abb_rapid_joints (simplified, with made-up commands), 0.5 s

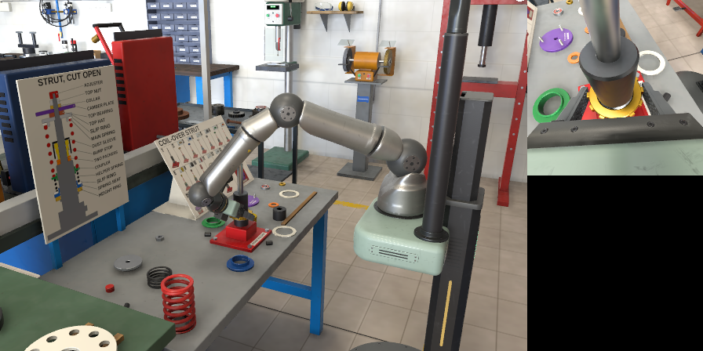R joints -27 62 0 79 140 -82 -30, 550 97 812, -16 -79 -59, -98 20 0, 81. Torso joints 502. Base. Camera -172 1387 1483, 41 -84 -34, -90 -44 -1
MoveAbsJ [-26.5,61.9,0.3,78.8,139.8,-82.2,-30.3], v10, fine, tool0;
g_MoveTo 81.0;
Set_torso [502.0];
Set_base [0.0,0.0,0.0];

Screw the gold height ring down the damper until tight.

MoveAbsJ [-20.0,68.8,3.5,63.2,150.8,-97.3,-22.9], v150, fine, tool0;
g_MoveTo 71.3;
Set_base [0.0,0.2,0.0];
